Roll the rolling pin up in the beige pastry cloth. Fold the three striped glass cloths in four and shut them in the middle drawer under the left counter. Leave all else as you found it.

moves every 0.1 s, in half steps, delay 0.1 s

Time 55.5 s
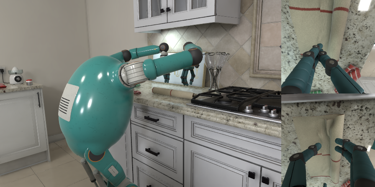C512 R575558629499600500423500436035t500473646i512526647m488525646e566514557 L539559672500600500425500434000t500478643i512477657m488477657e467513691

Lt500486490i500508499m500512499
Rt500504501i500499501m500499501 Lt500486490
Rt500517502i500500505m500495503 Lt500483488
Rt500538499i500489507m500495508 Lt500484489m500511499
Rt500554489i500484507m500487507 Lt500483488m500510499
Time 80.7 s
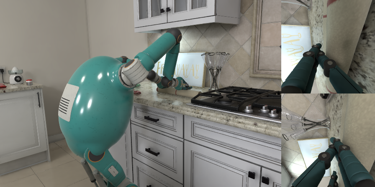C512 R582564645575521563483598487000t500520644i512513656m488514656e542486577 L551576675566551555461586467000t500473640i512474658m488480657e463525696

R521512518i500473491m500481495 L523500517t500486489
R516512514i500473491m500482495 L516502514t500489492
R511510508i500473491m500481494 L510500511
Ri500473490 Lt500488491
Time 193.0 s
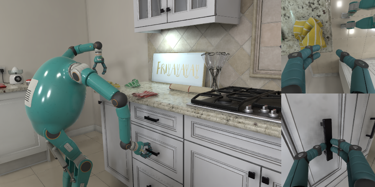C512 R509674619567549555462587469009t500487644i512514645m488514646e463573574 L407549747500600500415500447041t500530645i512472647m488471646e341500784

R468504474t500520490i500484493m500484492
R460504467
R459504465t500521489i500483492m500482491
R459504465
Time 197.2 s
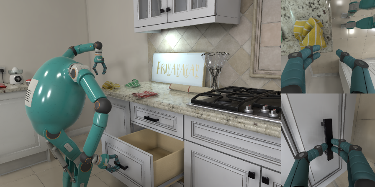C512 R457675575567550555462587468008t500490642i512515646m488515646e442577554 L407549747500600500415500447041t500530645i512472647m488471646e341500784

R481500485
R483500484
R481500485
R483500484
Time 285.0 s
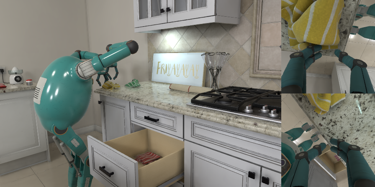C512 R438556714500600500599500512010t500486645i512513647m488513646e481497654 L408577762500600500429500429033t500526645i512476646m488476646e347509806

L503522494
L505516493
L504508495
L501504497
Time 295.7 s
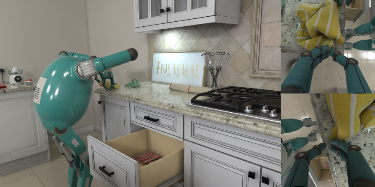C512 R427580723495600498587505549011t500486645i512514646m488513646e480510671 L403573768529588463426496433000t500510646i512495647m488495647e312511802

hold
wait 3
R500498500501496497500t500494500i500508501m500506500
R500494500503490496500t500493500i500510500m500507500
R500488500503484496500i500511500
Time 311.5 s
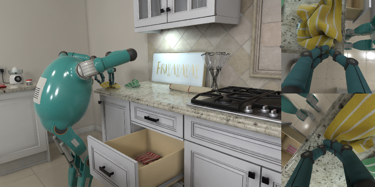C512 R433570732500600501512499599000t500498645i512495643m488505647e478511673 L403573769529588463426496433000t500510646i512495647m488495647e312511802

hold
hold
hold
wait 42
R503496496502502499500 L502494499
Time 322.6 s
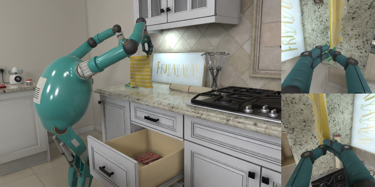C512 R511508688521592533573462556000t500498644i512495644m488505647e480498612 L472513740538592511426537444000t500509646i512494647m488495647e389483772

L501500502
R502500499
hold
hold
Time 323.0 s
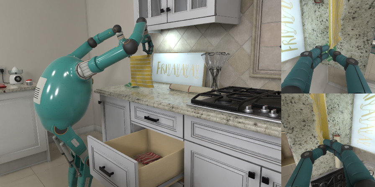C512 R512507688521592533573462556000t500498644i512495644m488505647e481498612 L472513740538592511426537444000t500509646i512494647m488495647e389483772

hold
hold
hold
hold
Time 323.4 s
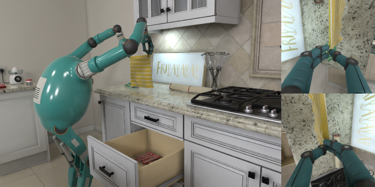C512 R512507688521592533573462556000t500498644i512495644m488505647e481498612 L472513740538592511426537444000t500509646i512494647m488495647e389483772

hold
hold
hold
hold
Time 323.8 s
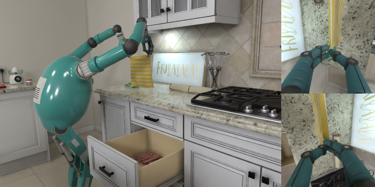C512 R512507688521592533573462556000t500498644i512495644m488505647e481498612 L472513740538592511426537444000t500509646i512494647m488495647e389483772

hold
hold
hold
hold
hold
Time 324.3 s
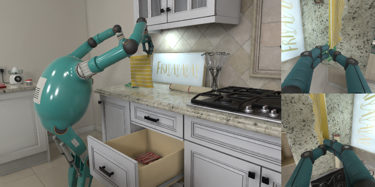C512 R512507688521592533573462556000t500498644i512495644m488505647e481498612 L472513740538592511426537444000t500509646i512494647m488495647e389483772

hold
hold
hold
R503500501 L504500500502500499500
R508500503 L510500502
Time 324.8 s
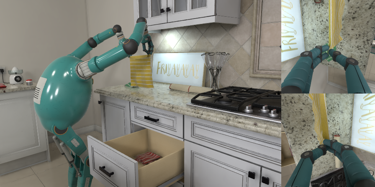C512 R512507688521592533573462556000t500498644i512495644m488505647e481498612 L472513740538592511426537444000t500509646i512494647m488495647e389483772

R516502505502500499500 L516500505
R521502505 L519502506502500499500
R525504505503500496500 L523504506503500496500
R530506505 L528506506
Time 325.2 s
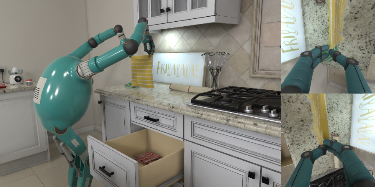C512 R515507689522591534573462556000t500498644i512495644m488505647e481498613 L475513741538592512426538444000t500509646i512494647m488495647e391483771

R532510501501500497500 L533510503
R532514497e498500496 L533516498502500499500
R512520489e495502482 L511520490
R485520481500500500500 L483520482500500500500t500474484m500515491
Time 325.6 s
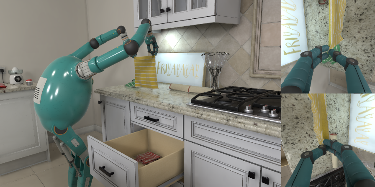C512 R522510689523591535573460556000t500498644i512495644m488505647e482499614 L482516742540591513427540444000t500506645i512495647m488501644e395485767

R469518476499500503500 L468518478496500502500m500512493
R466518475497502504500 L465520478496500505500
R469518476496502505500 L467520477497500506500
R468518474497500506500 L469518476497500506500e488492507
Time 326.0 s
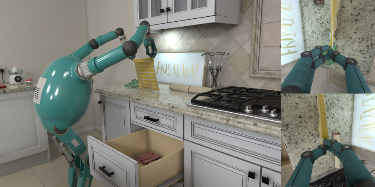C512 R517514685522591534573461556000t500498644i512495644m488505647e480500607 L477520737539591512427538444000t500506645i512495647m488503643e394486770

R469518476497500506500 L469518476496500505500e490494507
R472520476496500505500 L469520476496500505500
R474524477494500506500 L471526479495500507500
R475528479495500507500 L475530482495500507500
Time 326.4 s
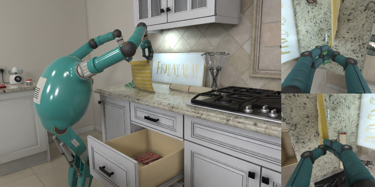C512 R510518679519593532575465557000t500498644i512495644m488505647e478501601 L470524732535593509425534443000t500506645i512495647m488503643e392486772

R476530481495500507500 L477530483495500507500
R476530481495500507500 L476530481495500507500
R476532481495500507500 L476532481495500507500
R477532483496500505500 L477534483497500506500
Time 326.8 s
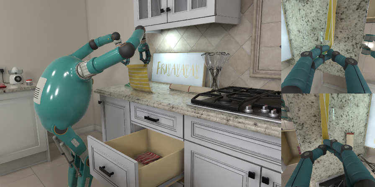C512 R505525675514595528576472558000t500498644i512495644m488505647e476503596 L465531727530595506424528442000t500506645i512495647m488503643e391488774

R479532482496500505500 L478534484497500506500
R479532482495500507500 L478534484494500506500
R479534482495500507500 L477534483494500506500
R479534482497500506500 L478532484497500506500
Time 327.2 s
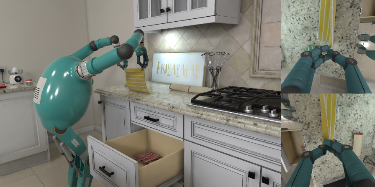C512 R499532671510596525578477559000t500498644i512495644m488505647e473504592 L460538723526596502423523441000t500506645i512495647m488503643e392490776

R477532483497500506500 L478534484497500506500
R477532483494500506500 L477534483495502507500
R480532483494500506500 L477532483495500507500e502508504
R480532483495500507500 L478530484495500507500e501504502
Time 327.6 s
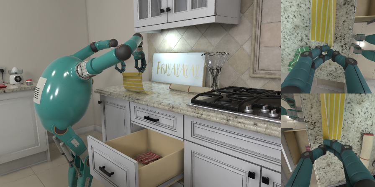C512 R494540667506598521578482559000t500498644i512495644m488505647e471506588 L455546720522598499422517440000t500506645i512495647m488503643e393493778

R482528483497500506500 L481528485496500505500e503512505
R484524486496500505500 L482524487496500505500e503512505
R485520490496500505500 L485520490496500505500
R488514490497500504500 L489516492497500504500
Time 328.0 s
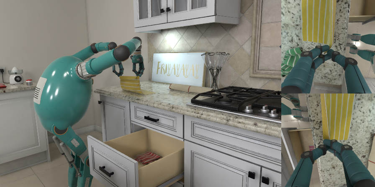C512 R490546664501598518579488560000t500498644i512495644m488505647e469506585 L450552716518598496421512439000t500506645i512495647m488503643e393495778

R492512493 L492512493497500504500
R495508496499500503500 L494508497
R498504496
hold
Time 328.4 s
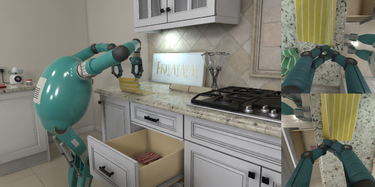C512 R488549663499599517579490560000t500498644i512495644m488505647e468507584 L448555715516599494421509439000t500506645i512495647m488503643e394497779

L500500500
hold
hold
hold
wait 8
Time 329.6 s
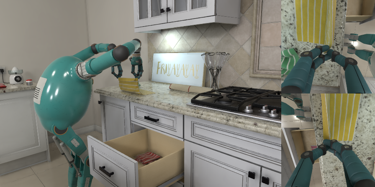C512 R488549662499599517579491560000t500498644i512495644m488505647e468507584 L448555715516599494421509439000t500506645i512495647m488503643e394497779

hold
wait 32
R503500501 L504500503
R505500502498502501500 L508500507499502503500
R507502505496502502500 L515500510
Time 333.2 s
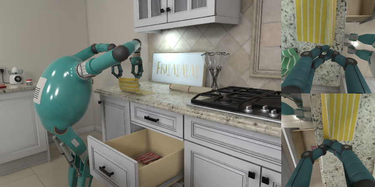C512 R488549662499599517579491560000t500498644i512495644m488505647e468507584 L449555715516599494421509439000t500506645i512495647m488503643e394497779

R512502510497504504500 L521500514499502503500
R517504511497506504500 L525500518497502504500
R519506510496506505500 L529502521496504505500
R521510514497506506500 L532502522496504505500
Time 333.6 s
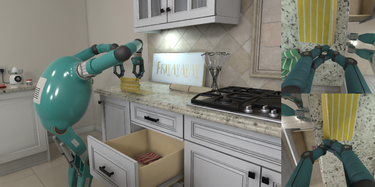C512 R491549664497599515581494558000t500498644i512495644m488505647e471507587 L453555718513599493420506440000t500506645i512495647m488503643e395499779

R522510516497506506500 L532502522497502504500
R525512516494504506500 L529504521496502505500
R527514517494502506500 L528510519494500506500
R528520519495500507500e520500533 L528516519495500507500
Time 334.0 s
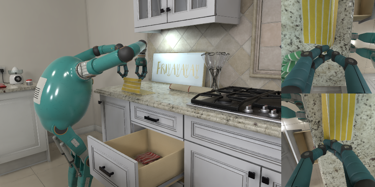C512 R495551667493599512583499555000t500498644i512495644m488505647e475508593 L459555722509599490419502442000t500505645i512495647m488503643e397502778

R528524519495500507500e521504536 L525520518497500506500
R528522519495500507500e521508536 L525524516497500506500
R528526519495500507500 L525524516494500506500
R525526518496500505500 L524524515494500506500
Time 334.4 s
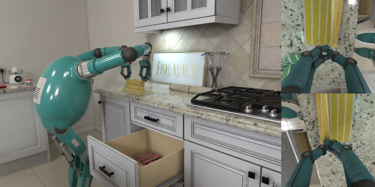C512 R502556671486599507583507555000t500498644i512495644m488505647e480510600 L465560726503599485419494442000t500505645i512495647m488503643e400507777

R525528516496500505500 L522526516497500506500
R524528515496500505500 L522526516497500506500
R521530514494500506500 L521528514496500505500
R519532515495500507500 L518528513496500505500
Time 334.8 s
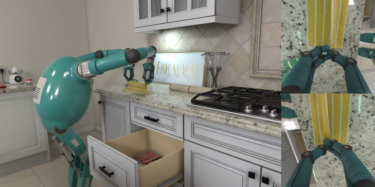C512 R507562675482598504583513554000t500498644i512495644m488505647e484512608 L470565729498598481419488443000t500505644i512495647m488503643e404512774

R519532515497500506500 L518528513496500505500
R518532513496500505500 L515528512496500505500t500476485
R517530511496500505500 L514526509496500505500
R514526509497500504500 L511522508496500505500
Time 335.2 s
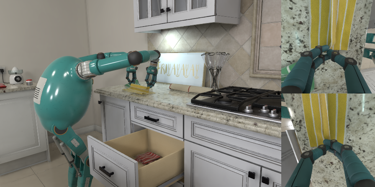C512 R511569678477597500582519554000t500498644i512495644m488505647e487516615 L474572732494597478420482443000t500505644i512495647m488503643e407517772

R510522506497500504500 L510520506497500504500
R507518505 L506512503499500503500
R505512504498500501500 L504508503
hold
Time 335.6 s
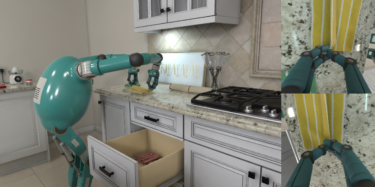C512 R514573679475597498582522553000t500498644i512495644m488505647e489519619 L476575733491597476420479444000t500505644i512495647m488503643e409521770

hold
L500500500
R502500499
hold
hold
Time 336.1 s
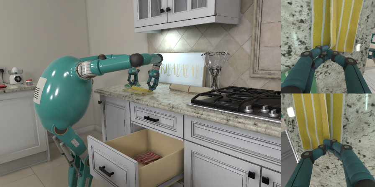C512 R514574680474597498581523553000t500498644i512495644m488505647e489519620 L476576733491597476420478444000t500504644i512495647m488503643e409521769

hold
hold
R501506502499500503500 L504504503498500501500
R504512503 L505510504
R506516503498500501500 L506512506499500503500
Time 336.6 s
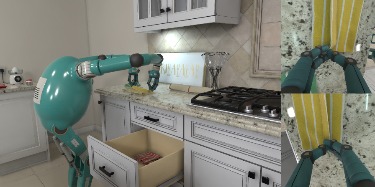C512 R514575680473596497581524553000t500498644i512495644m488505647e489519620 L476577733491596475420478444000t500504644i512495647m488503643e409521769

R505514504498500501500 L506512503499500503500
R502508504 L504508503
hold
hold
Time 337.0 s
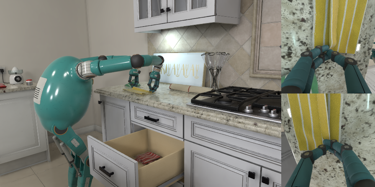C512 R515577681473596497581525553000t500498644i512495644m488505647e489521622 L477579734489596474421476444000t500504644i512495647m488503643e410523767

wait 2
R504500503t500522485i500487492m500478488 L504500503t500477486i500522488m500511494
R506500503t500510492i500498497m500489493 L507498505t500489492i500511493m500501498
R507500505t500489499i500518502m500509498 L507498505t500509499i500492498m500485502
R508498507t500477501i500523502m500520499 L507498505t500521501i500481499m500478503
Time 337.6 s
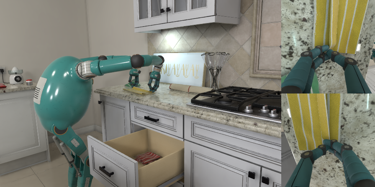C512 R516577681473596497581525553000t500498644i512496644m488505647e490521623 L478579735489596475421476444000t500504644i512494647m488502644e411523767

R508498507t500476502i500529504m500523500 L507500505t500525502i500478500m500473503
R507498505t500480502m500517501 L507500505t500519502m500480502
R507500505502500499500t500491501m500508501 L507498505501500497500t500508501i500492501
R507498505 L507498505i500498500
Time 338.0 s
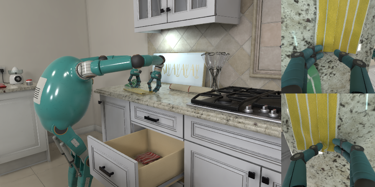C512 R518577682473596497581525553031t500475645i512522646m488525646e490521625 L479578736489596474421476444033t500527645i512475646m488477646e412523765

R506498506501500497500 L507498505502500499500
R506498506503500496500m500499500 L507498505504500498500t500499500
R507498505m500499500 L507498505
R507498505501500497500 L505498504501500497500
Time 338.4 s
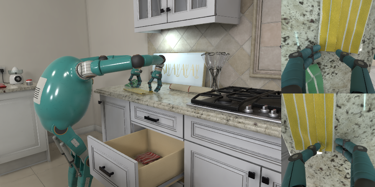C512 R519577684474597498581523553038t500472646i512527647m488528647e490521626 L481578737491597476420478443038t500529646i512473647m488473646e412523764

L504498503
hold
hold
hold
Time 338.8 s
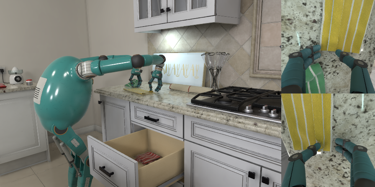C512 R520576684476597498582521554038t500472646i512527647m488527647e490521626 L482578738492597476420479443038t500528646i512473646m488473646e412523764

R507488501504500495500 L503490505506500494500
R511476503510500488500 L505476509510500488500
R508464503510500485500 L502464508510500485500
R503462501511500487500e491476471 L496462509510500485500
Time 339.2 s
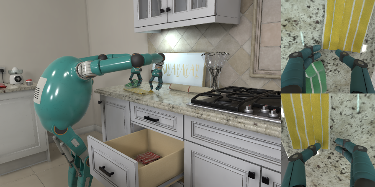C512 R522573685481598503583514554038t500472646i512527647m488527647e490520624 L483574739498598481419487443038t500528646i512473646m488473646e411520766

R499462498510500488500e490476469 L489460508510500488500e474458527
R495464496508500489500e491480471 L481460508507500492500e472464528
R493470495507500492500 L478464505505500493500e474470527
R491480496506500494500 L479476502503500494500
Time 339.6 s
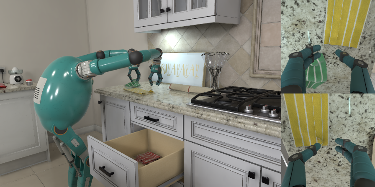C512 R521565684490599509584503555038t500472646i512527647m488527647e488515618 L480566741506599487419498442038t500528646i512473646m488473646e406512772

R494486497 L488484502503500496500
hold
L500500500
hold
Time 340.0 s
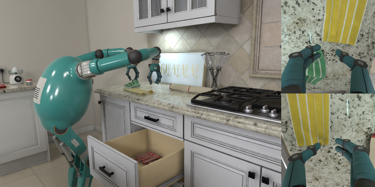C512 R520563684492599511584501555038t500472646i512527647m488527647e487514615 L478563741509599489418501442038t500528646i512473646m488473646e402510775

Rt500504500i500496500m500496500 Lt500495500i500504500m500504500
R493500499499500498500t500512500i500488500m500488500 L501502493t500488500i500512500m500512500
R484504499498500496500t500504500i500498500m500498500 L501506484503502501500
R472506499497500495500t500508498i500493498m500493498 L501510472505504502500t500493498i500505499m500505499
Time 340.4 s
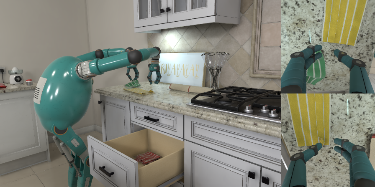C512 R519563684492599511584500555026t500478646i512521647m488521647e486513615 L478563740508599489418500442025t500521646i512479647m488479647e403510775

R464510496497500495500t500503500i500496500m500496500 L501512463507504501500t500497500i500502500m500502500
R460512496497500495500t500507498i500494499m500494499 L501516459507504501500t500493498i500505499m500505499
R462516497497500495500t500515494i500488496m500488496 L501520463507504501500t500486495i500511497m500511497
R468518499496500493500t500501500i500498500m500498500 L501522468507504501500t500499500i500501500m500501500
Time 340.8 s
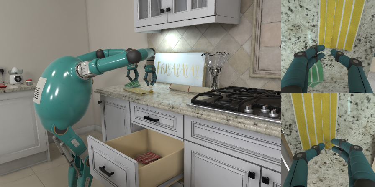C512 R511565683497600509584498555015t500484644i512516646m488516646e485513611 L478566733507600494417503445011t500514644i512485646m488485646e406510770

R470522500496500493500t500503499i500496499m500496499 L501522472507504501500t500505502i500498501m500498501
R475522500496500493500t500493503i500505502m500505502 L500524475505504502500
R481524499497500495500t500503500i500498500m500498500 L500526479505504502500
R487524500497500495500t500495502i500503501m500503501 L502528487508504503500
